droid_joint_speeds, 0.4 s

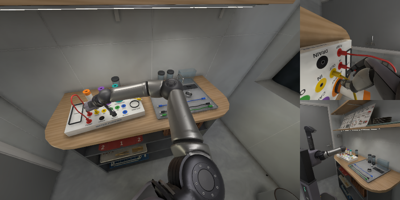R joints 106 44 68 96 -105 -29 -23, 623 -76 953, 62 -18 -77, 28 96 -1, 10, tips 13 24 104, 13 57 105, 6 36 62, -8 34 55. Torso joints 732. Base. Head -43 45. Camera 112 -57 1408, 52 -48 -70, -68 -74 0

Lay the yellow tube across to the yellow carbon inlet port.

[0.20, 0.31, 0.00, 0.43, -0.33, -0.73, 1.13, 0.88, 0.000, 0.000, 0.000, 0.000, -0.007, 0.000, 0.000, 0.000, 0.000, 0.000, 0.000, 0.002, 0.002, 0.000, 0.000, 0.000, 0.00, 0.00]
